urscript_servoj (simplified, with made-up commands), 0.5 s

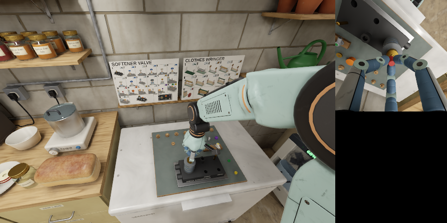R joints -6 6 121 0 46 -92, 373 39 178, 0 1 -100, -12 99 1, 9, tips 0 -12 146, 12 7 146, -10 6 147. Torso joints 291. Base. Camera 56 197 704, 77 -12 -63, -15 -99 0
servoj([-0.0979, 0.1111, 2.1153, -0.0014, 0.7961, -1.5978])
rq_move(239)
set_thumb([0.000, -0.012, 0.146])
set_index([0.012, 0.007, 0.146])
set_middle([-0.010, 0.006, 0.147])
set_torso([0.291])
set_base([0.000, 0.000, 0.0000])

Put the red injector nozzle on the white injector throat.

servoj([0.0870, 0.2595, 2.0886, 0.0188, 0.6709, -1.8412])
rq_move(255)
set_thumb([0.000, -0.009, 0.144])
set_index([0.006, 0.004, 0.143])
set_middle([-0.004, 0.002, 0.144])
